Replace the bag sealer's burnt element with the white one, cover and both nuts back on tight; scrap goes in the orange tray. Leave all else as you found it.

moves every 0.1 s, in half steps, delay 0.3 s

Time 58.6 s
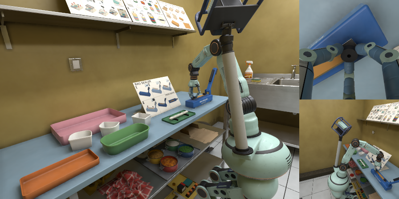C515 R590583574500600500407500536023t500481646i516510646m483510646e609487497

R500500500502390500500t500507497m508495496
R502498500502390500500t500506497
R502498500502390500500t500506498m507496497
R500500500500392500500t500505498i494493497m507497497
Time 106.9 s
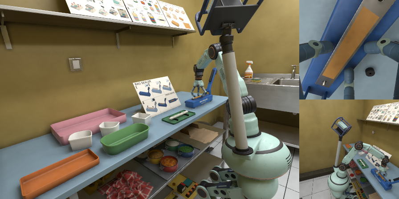C515 R605587590500600500435500576054t500464638i529517637m470517638e612493510

Rt500496501
R498510502t500495501i505503501m494503501
Ri506503501m494503501
Rt500502499i499500498m501500498
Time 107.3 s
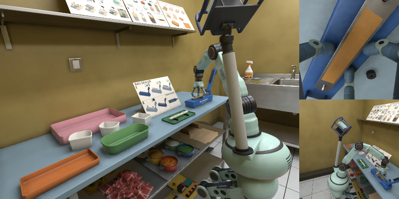C515 R605589590500600500435500576047t500467636i527516636m474516636e611493511

Rt500506497i497499497m503499497
R500508500i496498498m504498498
Ri497498499m504498499
Rt500497502i496497500m504497500
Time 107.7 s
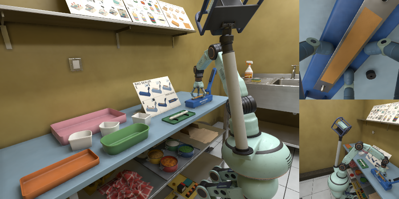C515 R605590590500600500435500576051t500466634i528516634m471517634e611493511

Ri496497500m499500500
Ri496497500m499500500
Ri496497500
Ri495497500
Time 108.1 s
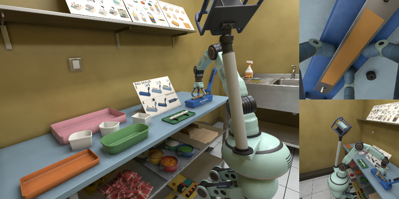C515 R605590590500600500435500576043t500469633i524515633m476514633e611493511

Ri498498500
Rt500502499i498498498m503498499
Rt500504498i496496496m506497497
Rt500505498i496496497
R500500500i496496498
